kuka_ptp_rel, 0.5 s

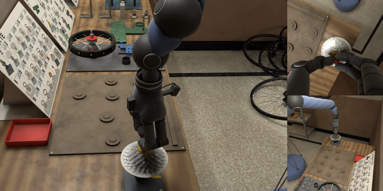R joints -36 137 28 105 -62 30 69, 732 -450 153, -1 0 -100, 35 94 -1, 3, tips 0 -14 158, 15 11 160, -15 11 160. Torso joints 587. Base. Camera 1137 -88 728, -58 -54 -62, -70 71 4

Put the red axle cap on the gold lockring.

PTP_REL {A1 -0.27, A2 -0.01, A3 0.18, A4 0.02, A5 0.03, A6 -0.19, A7 0.13}
GRIP(0.6)
SET_torso({t1 0.9})
